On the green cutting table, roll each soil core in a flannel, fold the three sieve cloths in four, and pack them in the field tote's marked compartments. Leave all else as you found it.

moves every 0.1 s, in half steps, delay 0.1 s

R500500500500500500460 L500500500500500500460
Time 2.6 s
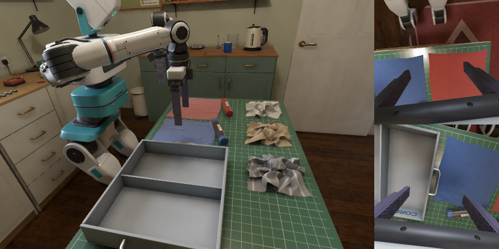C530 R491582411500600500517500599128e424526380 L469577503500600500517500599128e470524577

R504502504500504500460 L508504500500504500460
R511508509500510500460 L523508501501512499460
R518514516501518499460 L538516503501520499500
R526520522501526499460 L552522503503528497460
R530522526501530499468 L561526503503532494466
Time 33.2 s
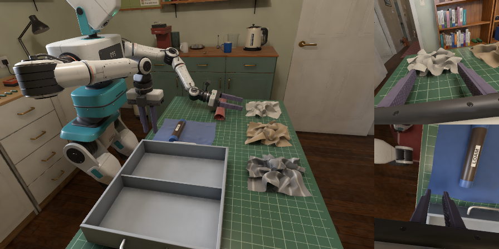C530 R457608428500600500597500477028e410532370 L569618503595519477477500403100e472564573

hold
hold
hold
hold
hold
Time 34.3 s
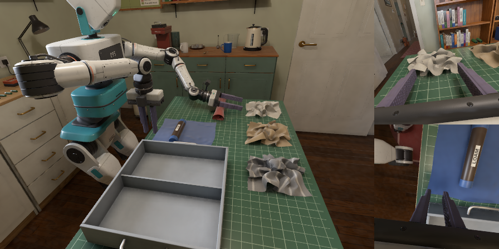C530 R457608428500600500597500477028e410532370 L568617503596519477477500403100e472564574

R497506500 L472460502500498503500e501466521
R499504501 L466466502495490510495e502466511
R499504501 L460478499488482517500e504476499
R500504500 L456486497487478521495
R500502500 L452490496487476524500
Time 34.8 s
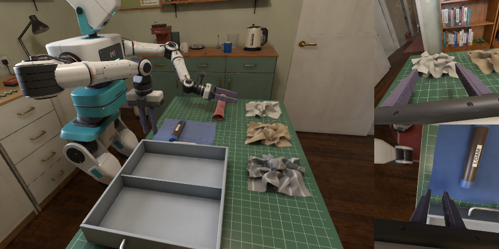C530 R457610428500600500597500477028e410532370 L560608504595525483484494401090e473556578

R500502500 L451490497487476524495
R500504500 L451492494487476524500
R499504501 L451492494487476524495
L451490494487476524500
R500502500 L449490496485476522495
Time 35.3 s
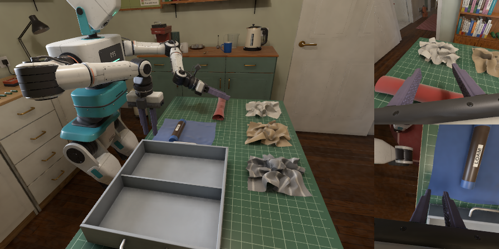C530 R456611428500600500597500477028e410533370 L546605503590544499509480402075e474553574

R500504500 L448492494485478522500
R500504500 L448492494487478524495
L448490491487476524500
R500504500 L448492491487476524495
L448496491487476524500e504492475
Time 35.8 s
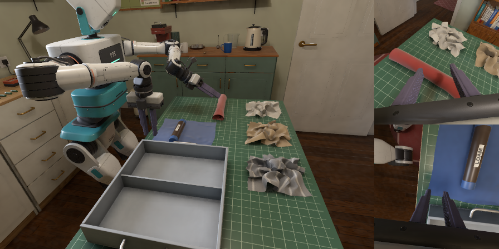C530 R456611428500600500597500477028e410533370 L531602501576564510535472411065e475552569

R499502501 L444502490487476524495
R499502501 L440504485487478524500
R500504500 L437512483487478524495e501508475
L437516480487476524500e502488473
R500504500 L436518478487476524495e502478476
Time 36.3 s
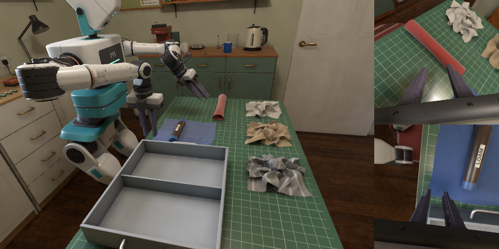C530 R456612428500600500597500477028e410533370 L515603497557581515560471425050e476552562

L433518478487478524500e502472482
R500502500 L433516478487478524495e501478480
R499504499 L434516477487476524500e500488486
L434516477487476524495e500492489
R499504501 L434518477487478524500e500506494
